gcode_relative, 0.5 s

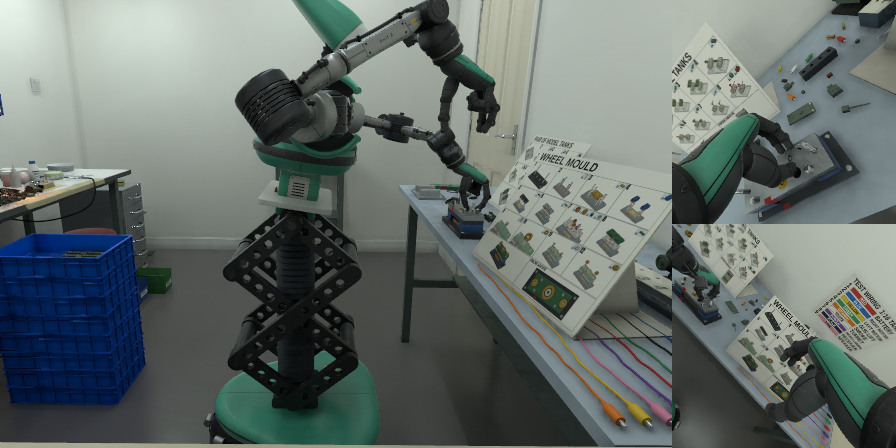R 331 -344 1125, 1 0 -100, 97 26 1, 68, tips 15 5 124, 23 88 125, 6 88 125, -10 40 66, -21 39 59. L 489 25 878, 2 2 -100, -100 0 -2, 18, tips 15 -30 125, 25 -63 125, 6 -64 125, -10 -43 56, -22 -42 51. Base. Camera 60 -1244 1164, 2 97 -26, 100 -2 2

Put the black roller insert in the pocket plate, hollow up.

T1 G91 G1 X0.0 Y0.0 Z0.0 A0.0 B0.0 C0.0 S68.0
T2 G91 G1 X4.0 Y25.0 Z46.8 A0.8 B-0.3 C-2.8 S24.8
T2 M100 (thumb) -0.1 2.3 0.0
T2 M100 (index) -1.1 -2.4 0.5
T2 M100 (middle) 0.0 -1.9 0.0
T2 M100 (ring) 1.1 3.2 6.9
T2 M100 (little) -0.2 3.0 5.8
